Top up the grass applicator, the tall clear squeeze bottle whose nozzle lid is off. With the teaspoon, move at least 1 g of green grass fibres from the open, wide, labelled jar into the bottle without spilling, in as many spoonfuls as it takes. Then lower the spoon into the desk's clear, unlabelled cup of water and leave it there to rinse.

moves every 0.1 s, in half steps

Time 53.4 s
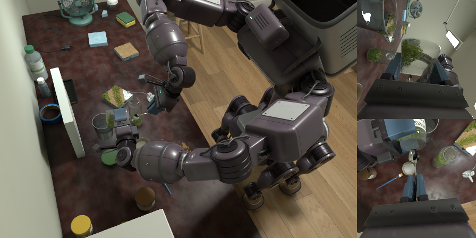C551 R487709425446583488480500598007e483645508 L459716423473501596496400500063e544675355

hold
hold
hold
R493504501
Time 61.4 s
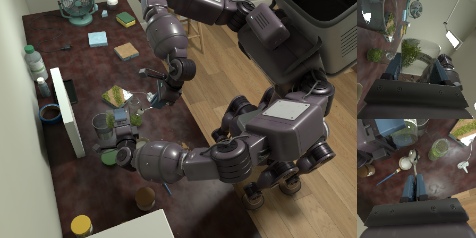C551 R491706428451587491483501599007e484643511 L459716423473501596496400500063e544674355

R481526474498488518500e502506473
R471516484498494510500
R476508492
R486502500
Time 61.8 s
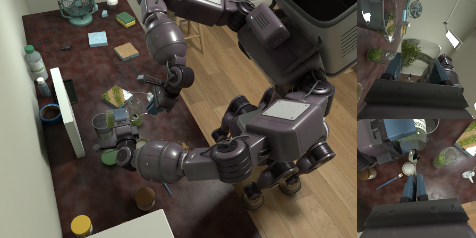C551 R487709425446583488479501598007e484644508 L459716423473501596496400500063e544674355

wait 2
R500500500
hold
R496502498
R490504498
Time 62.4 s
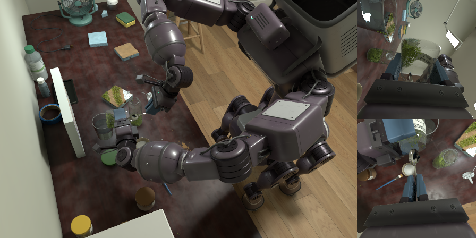C551 R486709425446584488480501598007e484644509 L459716423473501596496400500063e544674355

R480510497501500499500
R468514498500500497500
R459514495
R459510495
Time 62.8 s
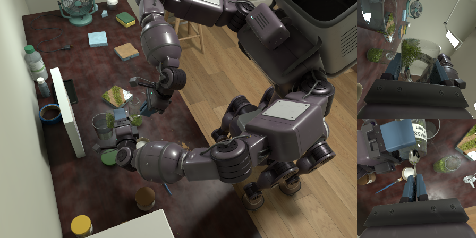C551 R480712424448584488480501598007e483646509 L459716423473501596496400500063e544674355

R463506496
R468502498500500500500
R470502498
R473502495
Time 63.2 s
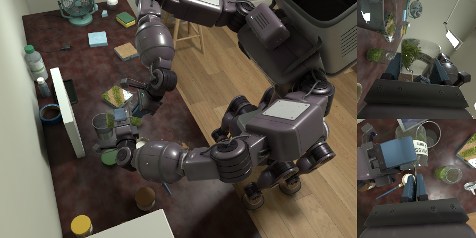C551 R473713423448584488480501598007e482648510 L459716423473501596496400500063e544674355

R480504497498500507500
R490506498497500520500
R499508501494502531500e503496486
R503508500493502537500
